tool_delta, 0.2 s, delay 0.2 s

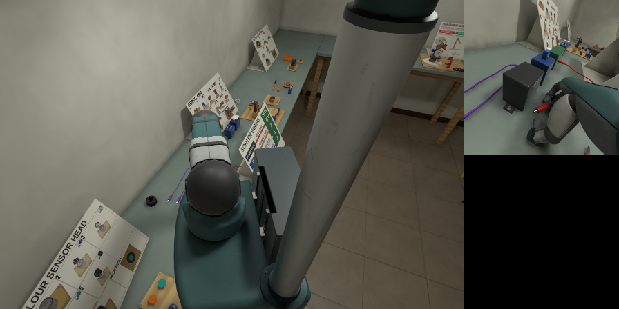R -143 1046 818, -37 92 12, 33 0 95, 21, tips 17 22 106, 17 73 107, 7 43 74. Base. Camera 1043, 0 70 72, 100 0 0

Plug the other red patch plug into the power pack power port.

R497498499500500500501t500499500i500500500m500500500
